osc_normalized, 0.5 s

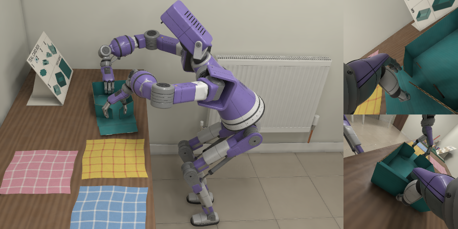R 586 -190 26, 0 -1 -100, -16 99 -1, 3, tips 16 39 123, 20 57 125, 4 57 124, -12 58 122. L 546 105 63, -1 0 -100, -99 -14 1, 73, tips 15 -3 124, 21 -91 126, 4 -91 125, -13 -91 121. Base. Camera 471 1662 1051, -11 -84 -54, -99 9 6

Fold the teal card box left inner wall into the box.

[0.000, 0.000, 0.000, 0.000, 0.000, 0.000, 1.00, 0.000, 0.000, 0.000, 0.000, 0.000, 0.000, 0.000, 0.000, 0.000, 0.000, 0.000, 0.000, 0.007, -0.061, -0.005, 0.000, 0.000, 0.000, -0.52, 0.000, 0.000, 0.000, 0.000, 0.000, 0.000, 0.000, 0.000, 0.000, 0.000, 0.000, 0.000, 0.000, 0.000, 0.000]
